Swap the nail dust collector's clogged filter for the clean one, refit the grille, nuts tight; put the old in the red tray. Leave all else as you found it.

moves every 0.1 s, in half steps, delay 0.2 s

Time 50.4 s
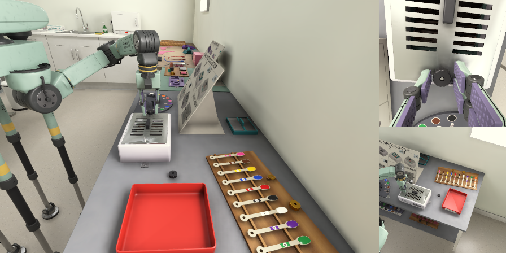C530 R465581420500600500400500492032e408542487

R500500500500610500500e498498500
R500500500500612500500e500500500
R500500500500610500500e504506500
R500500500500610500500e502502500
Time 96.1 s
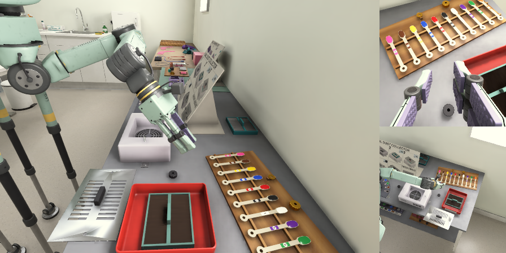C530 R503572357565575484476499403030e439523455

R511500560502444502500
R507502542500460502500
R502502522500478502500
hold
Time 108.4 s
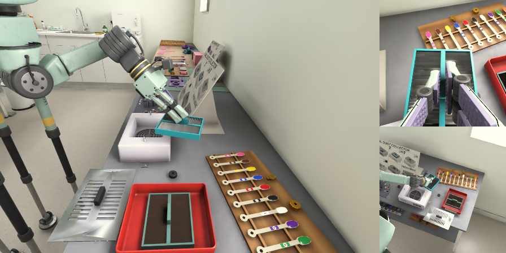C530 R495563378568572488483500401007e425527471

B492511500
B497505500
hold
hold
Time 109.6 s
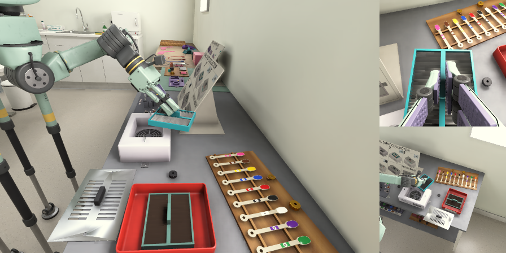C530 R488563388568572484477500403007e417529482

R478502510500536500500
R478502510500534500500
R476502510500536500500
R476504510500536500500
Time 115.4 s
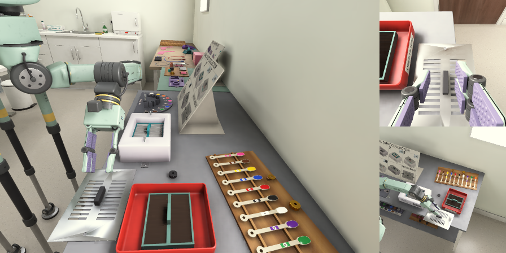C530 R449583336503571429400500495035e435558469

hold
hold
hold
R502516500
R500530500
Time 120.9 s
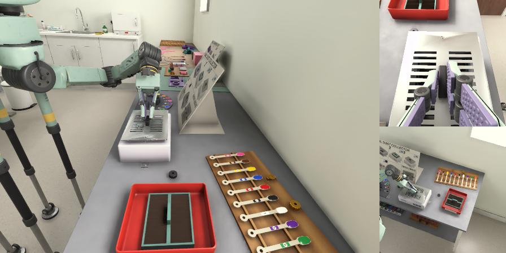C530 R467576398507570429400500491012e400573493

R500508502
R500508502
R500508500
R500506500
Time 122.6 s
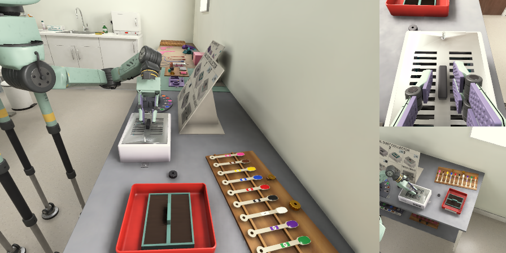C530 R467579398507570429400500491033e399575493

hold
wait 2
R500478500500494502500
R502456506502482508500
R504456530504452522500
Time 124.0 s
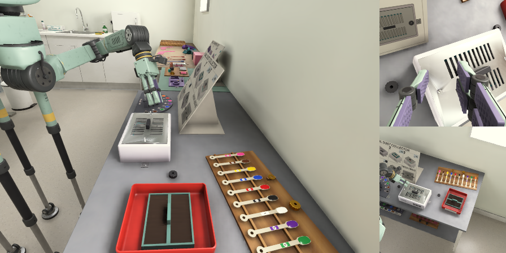C530 R472571423533587464480470407040e384542501

R507544562509404542500
R505556550509402542500
R502560534509408538500e562492477
R500550518506426530500e556518487
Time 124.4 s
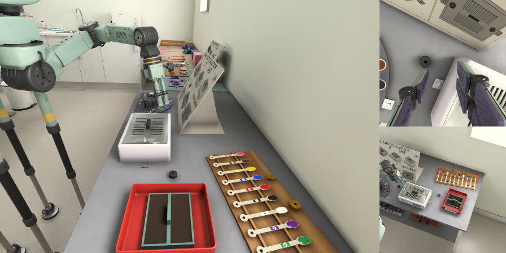C530 R473580438519598490555481419040e386524496

R498540508504448522500e544512487
R498520502504474512500
R500506500502492504500
hold
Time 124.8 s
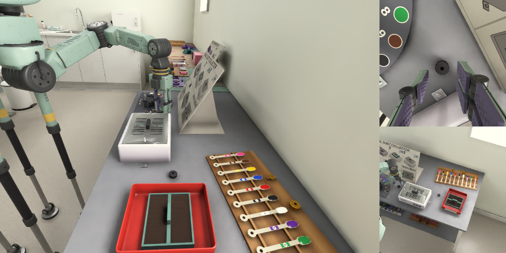C530 R473590442500600500589499454040e397523492

hold
R500514498
R500530498
R500536498
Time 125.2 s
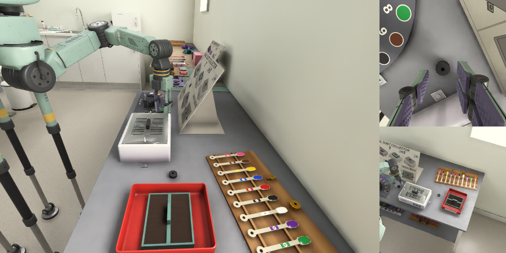C530 R473590442500600500590500456040e399523492

R500532500
R500528500
R500522500
R500512500
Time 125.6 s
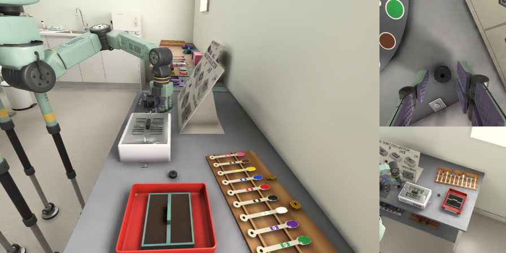C530 R473597441500600500590500455040e399526492

hold
hold
R500500500500500500474
hold
hold
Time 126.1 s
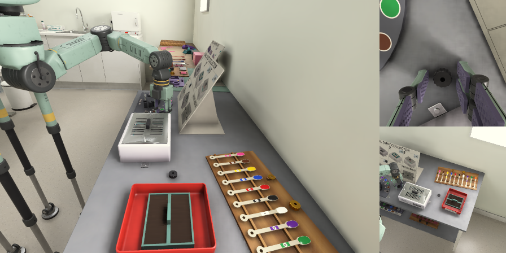C530 R473599441500600500590500455040e400527493

hold
hold
hold
hold
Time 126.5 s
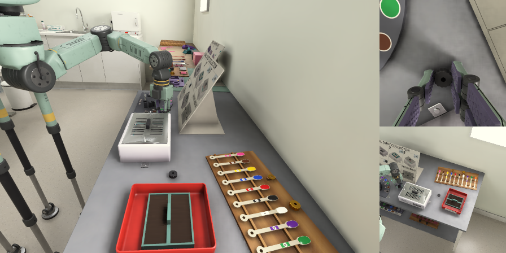C530 R473600441500600500589500455024e400527493

hold
hold
hold
R500480498500494500500
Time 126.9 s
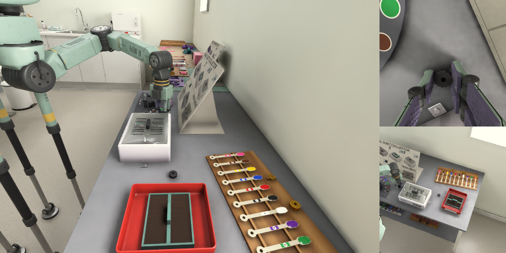C530 R473600441500600500589500455023e400527493

R500456496500488500500
R496438490500478500500
R492426480500468500500e496478494
R488422470500466500500e502490496
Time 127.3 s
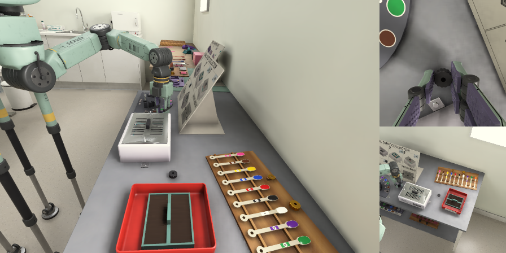C530 R473595441500600500591500459023e399525492

R483426460500464502500e506482490
R479436448500464502500e516488488
R477446440500464500500e518486486
R475472438498466500500
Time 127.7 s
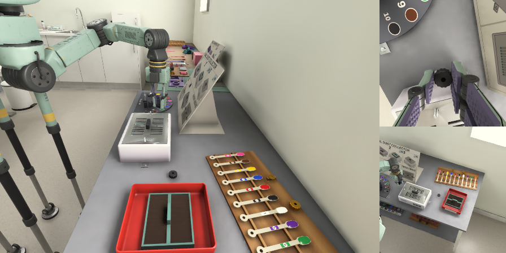C530 R471579435500600500599500483023e399520490

R475498440498468502500
R485520460500478502500
R496532484500488500500
R500524498
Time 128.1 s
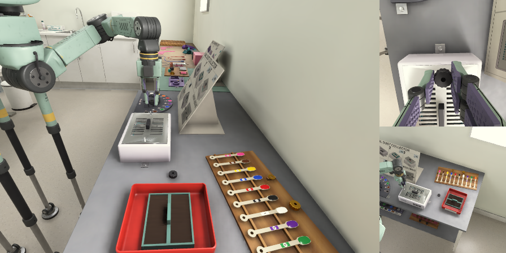C530 R465572422500600500600500509023e402516487

hold
hold
hold
R500504500
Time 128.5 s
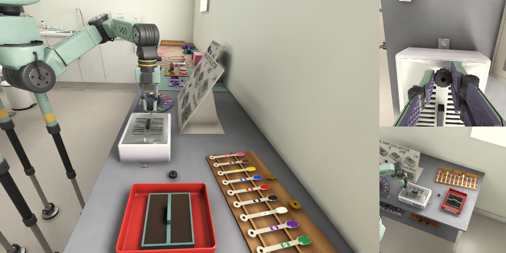C530 R465577420500600500599500514023e404516486

R498508500
R498510500
R500510502
R500510500
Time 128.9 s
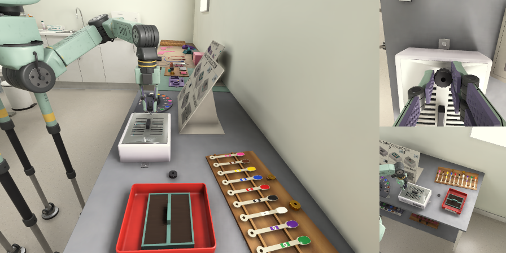C530 R465578420500600500599500514023e403516487

R500510500
R500510500
R500510500
hold
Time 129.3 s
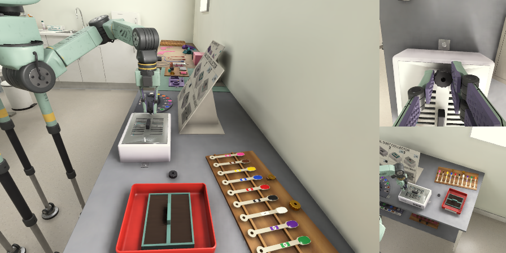C530 R465580420500600500599500514023e404517487

hold
R500502500500506502500
R500502500500520502500
R500502502500550500500
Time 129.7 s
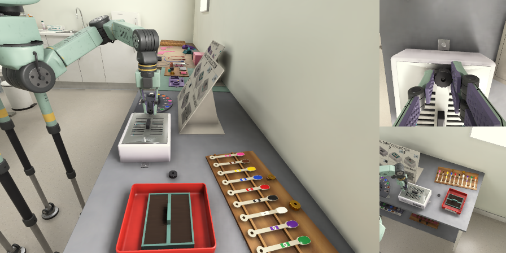C530 R465581420500600500599500514023e404518487

R500502502500578500500e508536510
R500502502500598500500
R500502502500608500500
R500502502500612500500
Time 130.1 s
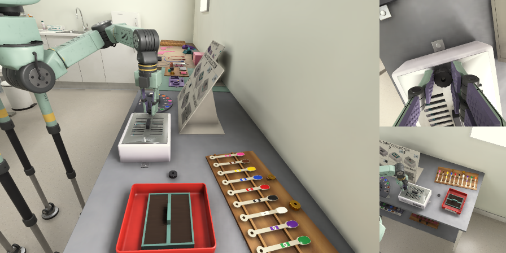C530 R465581420500600500598500480023e405522488

R498502502500612500500
R498502502500612500500
R500502502500612500500e514540502
R500502502500612500500e506520502
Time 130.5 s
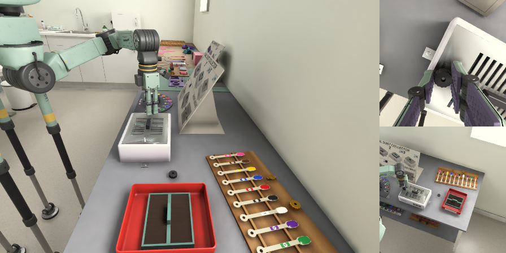C530 R465581420500600500543500410023e407530489

R498502502500612500500e500502500
R498502502500612500500
R498502502500612500500e498496500
R500502502500612500500e496490500
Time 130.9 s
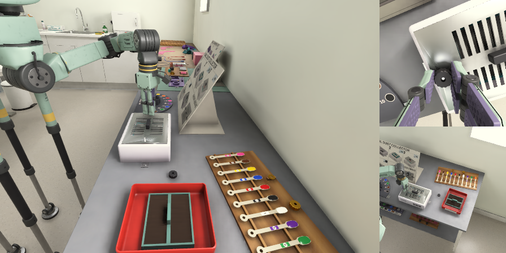C530 R465581420500600500462500407023e409534490

R500502502500614500500
R500502502502610500500e500500500
R500502502502612500500e500498500
R500502502500614500500e500504502
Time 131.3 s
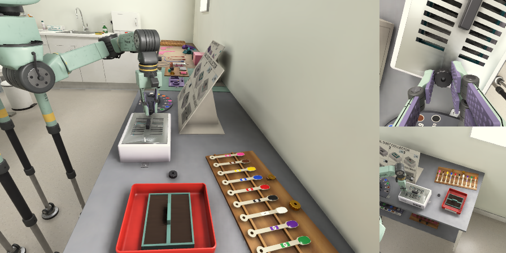C530 R465581420500600499406500466023e409535490

R500502502500612500500e498494500
R500502502500610498500
R500502502500612498500e500510502
R500502502500612498500e496492500
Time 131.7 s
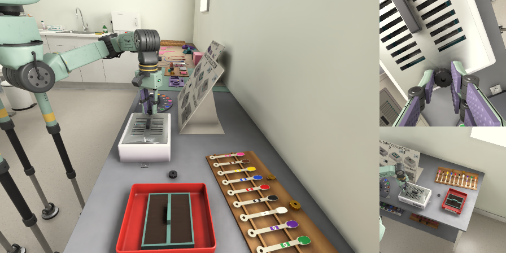C530 R465581420500600499412500547023e409534489

R500502502500614498500
R500502502500614498500e498498500
R500502502500612500500e496490500
R500502502500610500500
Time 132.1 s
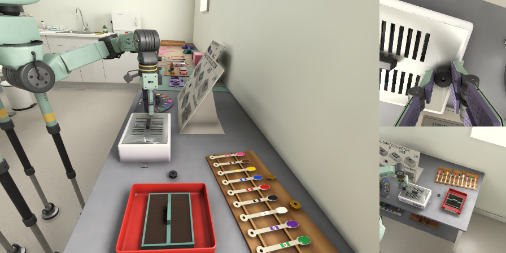C530 R465581420500600500476500597023e409535490

R500502502500606498500
R500502502500564500500
R500502500500522500500
hold
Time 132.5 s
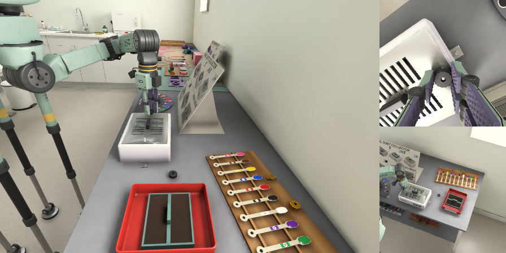C530 R465581420500600500550500586023e410536490

hold
R500502500500478500510
R500502500500450500508
R500502502500424500500
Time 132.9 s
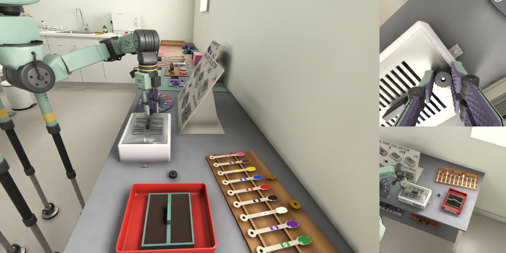C530 R465581420500600500552500585023e410537490

R500498502500404500500
R500498500500394500500
R500500500500392500500
R500500500500396500500e488462496
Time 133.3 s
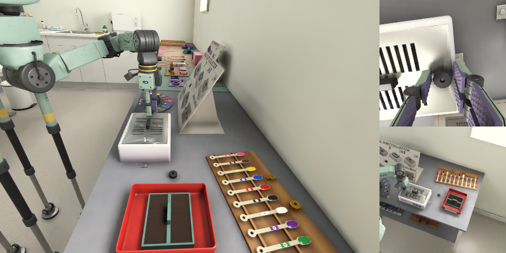C530 R465581420500600500504500600032e409533490

R500498500500394500500
R500498500500394500500
R500500500500392500500
R500500500500394500500e496494500
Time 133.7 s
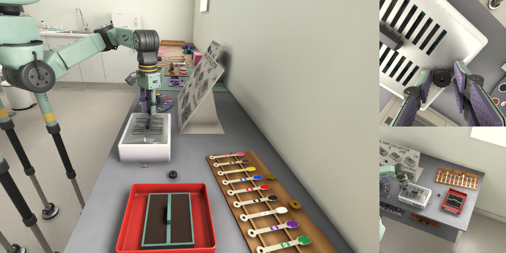C530 R465581420500600500424500565032e406525489

R500500500498392500500
R502500500498392500500e500508502
R500500502500394500500e500502500
R500500500500394500500e502504500
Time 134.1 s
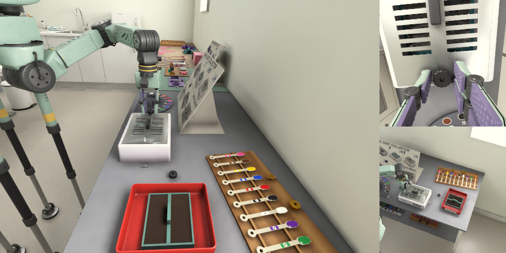C530 R465581420500600500400500500032e405521488

R500500500500394500500e500500500
R500500500500396500500e500496498
R500500500500394500500e502502500
R500500500500394500500
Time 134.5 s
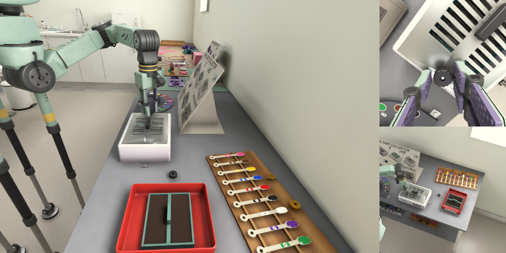C530 R465581420500600500438500421032e405522488

R500500500500392500500e502504500
R500498500500394502500e502504500
R500500500500394502500e502502500
R500500500500394500500e500500500
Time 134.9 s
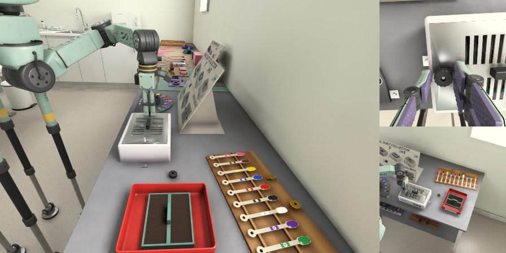C530 R465581420500600500514500401032e405521488

R500500500500394500500e498496498
R500500500500394500500e500502500
R500500500500394500500e498494498
R500500500500392500500e502502500
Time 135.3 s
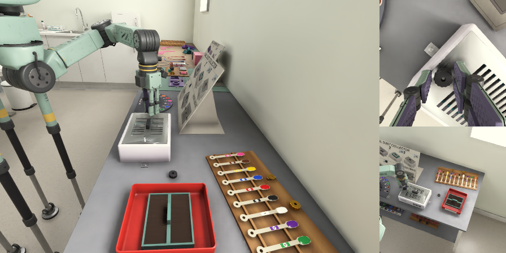C530 R465581420500600500580500441032e405521488

R500500502500400500500e502502500
R500500500500438500500
hold
hold
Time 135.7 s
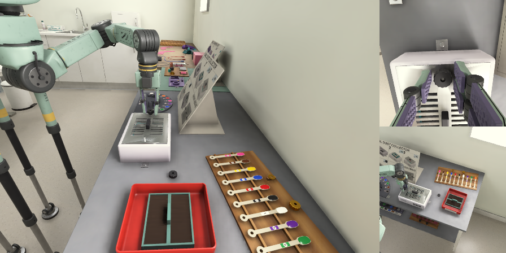C530 R465581420500600500599500510032e405521488

hold
R500500500500508500483
R500500500500520500500
R500500500500550500500
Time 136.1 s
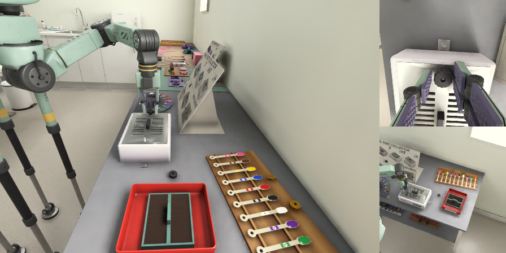C530 R465581420500600500599500514032e405520488

R500500500500578500500
R500500500500598500500e512540506
R498500500500608500500
R498500500500608500500
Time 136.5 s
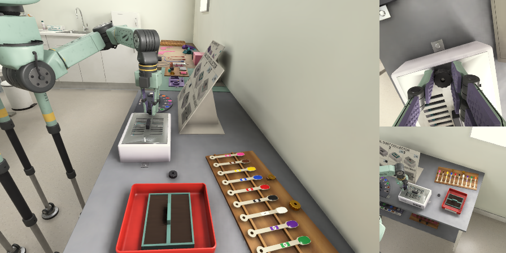C530 R465581420500600500595500470024e406524489

R498500500500610500500
R498500500500610500500
R498500500500610500500e506514500
R498500500500612500500e502504500
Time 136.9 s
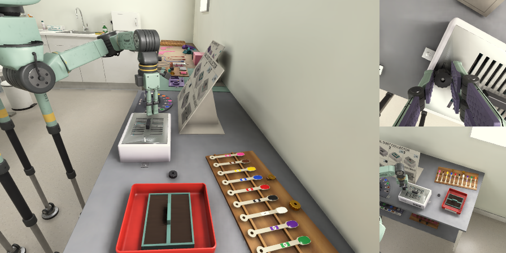C530 R465581420500600500543500410024e408532490

R496500502500612500500
R496500502500610500500e496494500
R496500502500612500500
R498500502500608500500e504512500
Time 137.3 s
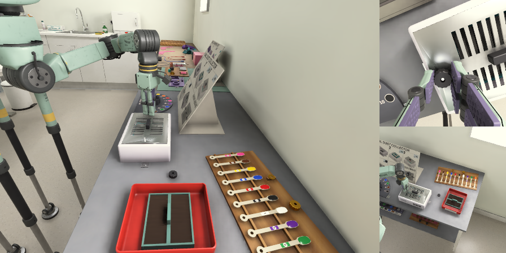C530 R465581420500600499461500408024e409535490

R498500502502610500500e498492500
R498500504502610500500e496488500
R498500504502610500500e500502500
R498500504502612500500e498494500
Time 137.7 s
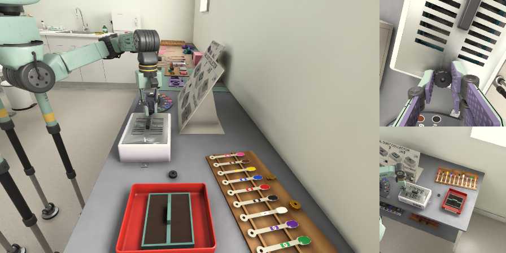C530 R465581420500600499406500467024e409534490

R498500504500610500500
R500500504500608500500e498496500
R500500504500610498500e496488498
R500500504500608498500
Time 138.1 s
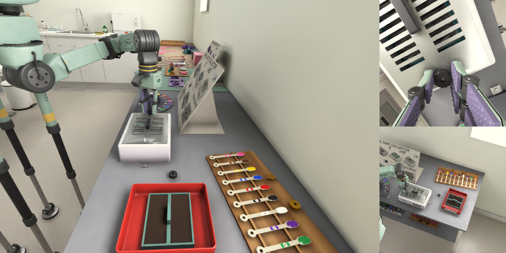C530 R465581420500600499412500548023e409535490

R500500504500612498500e500504500
R502500504500612498500e496492500
R502500502500610498500
R502500502500610498500
